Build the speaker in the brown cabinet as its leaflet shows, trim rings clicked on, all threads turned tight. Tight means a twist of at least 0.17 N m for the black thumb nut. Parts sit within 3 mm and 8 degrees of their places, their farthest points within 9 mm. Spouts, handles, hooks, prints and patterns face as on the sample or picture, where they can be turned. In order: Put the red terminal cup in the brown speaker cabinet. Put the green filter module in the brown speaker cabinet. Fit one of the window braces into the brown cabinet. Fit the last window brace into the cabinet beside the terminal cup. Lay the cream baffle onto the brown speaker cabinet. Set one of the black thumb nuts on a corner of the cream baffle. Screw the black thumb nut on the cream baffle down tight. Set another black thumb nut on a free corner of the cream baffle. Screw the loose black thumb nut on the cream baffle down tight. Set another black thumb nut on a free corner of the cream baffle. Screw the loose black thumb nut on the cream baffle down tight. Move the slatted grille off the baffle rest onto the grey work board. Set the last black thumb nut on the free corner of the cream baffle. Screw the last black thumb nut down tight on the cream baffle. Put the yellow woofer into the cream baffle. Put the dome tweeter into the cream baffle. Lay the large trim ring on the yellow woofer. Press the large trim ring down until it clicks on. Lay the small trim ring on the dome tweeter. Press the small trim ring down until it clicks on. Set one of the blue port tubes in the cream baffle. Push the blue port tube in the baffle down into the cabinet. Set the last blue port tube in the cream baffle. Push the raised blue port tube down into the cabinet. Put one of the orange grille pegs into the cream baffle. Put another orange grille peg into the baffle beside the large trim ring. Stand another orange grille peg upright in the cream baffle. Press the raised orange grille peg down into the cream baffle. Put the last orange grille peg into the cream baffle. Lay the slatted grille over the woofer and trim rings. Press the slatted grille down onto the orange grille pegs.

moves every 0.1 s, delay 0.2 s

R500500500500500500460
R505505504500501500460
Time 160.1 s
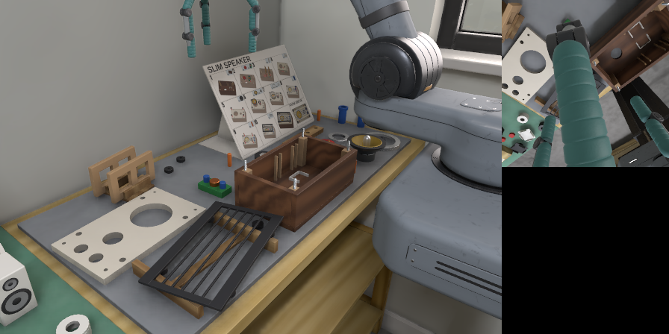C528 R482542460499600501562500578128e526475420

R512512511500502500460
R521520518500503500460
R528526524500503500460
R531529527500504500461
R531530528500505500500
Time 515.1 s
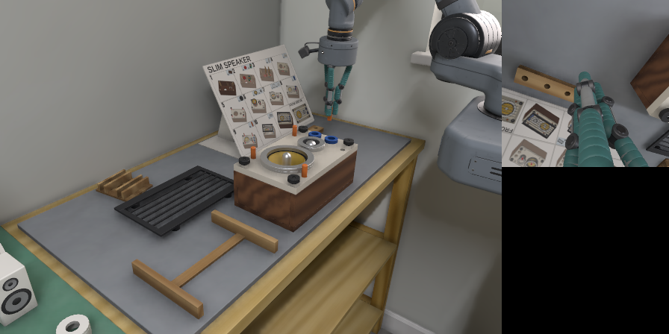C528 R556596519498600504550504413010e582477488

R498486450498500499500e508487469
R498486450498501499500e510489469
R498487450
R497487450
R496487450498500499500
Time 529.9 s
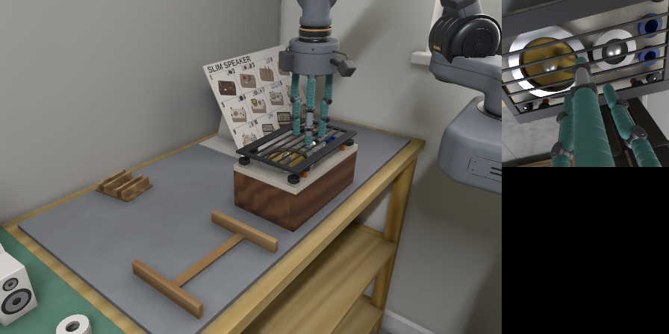C528 R529587457500600499516501599054e575473458

R497501502
R500504500
R501507500
R500508500
R500508500
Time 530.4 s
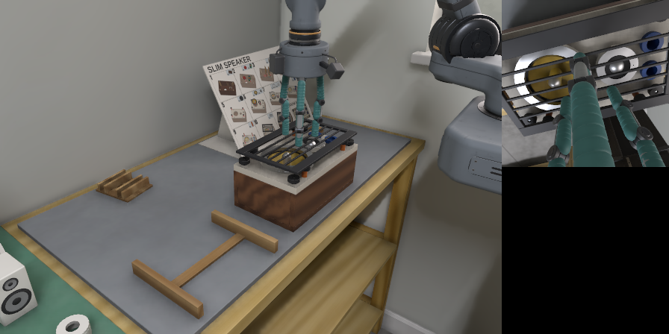C528 R526589459500600500516500599062e570476459

R500508500
R500510500
hold
hold
R500512500
R500513500
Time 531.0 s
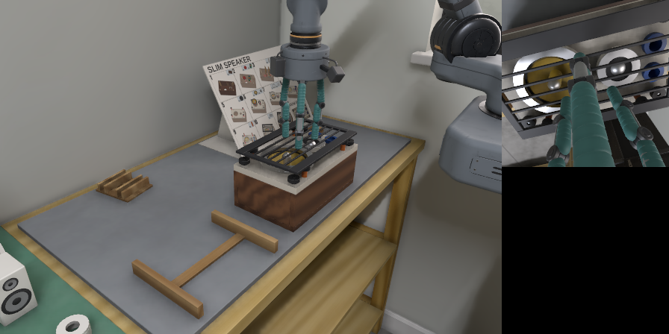C528 R526590459499600500517500599062e569476459

R500515500
R500516500
hold
hold
R500506500
R500495500
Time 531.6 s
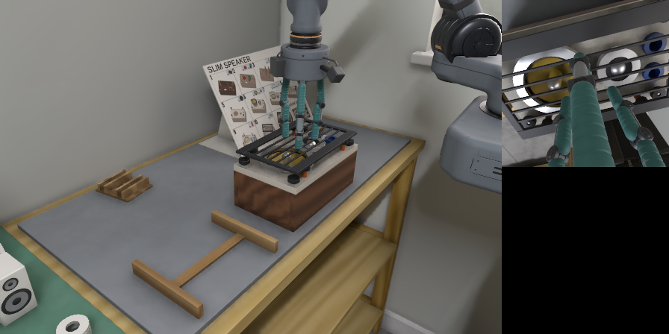C528 R526590459499600500517500599062e569476459

R500479500
R500464500
R501457499
R500458499500500500540
R498467500500500500540
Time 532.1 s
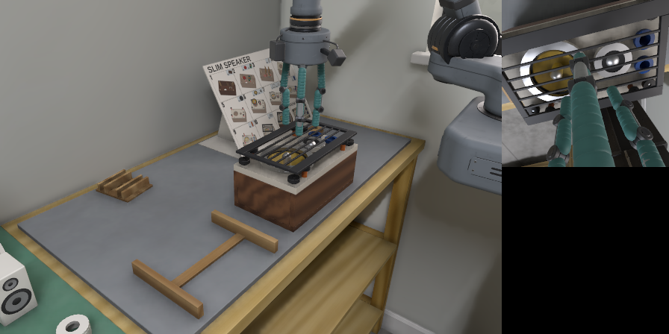C528 R526579459500600500517500599062e574473459

R499477500500500499540
R500488500500500499540
R500496500500500499540
R500500500500500500540
R500501500500500500538
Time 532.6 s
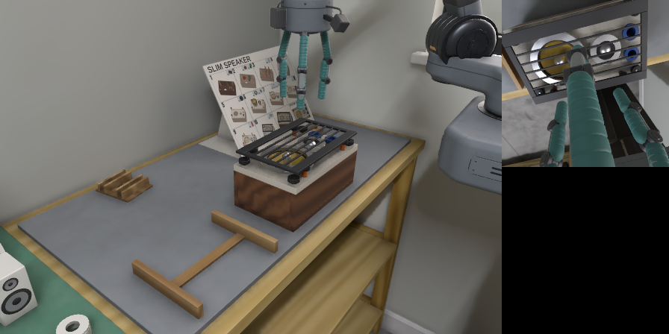C528 R526566459500600500517500599086e580470458

hold
hold
hold
hold
hold
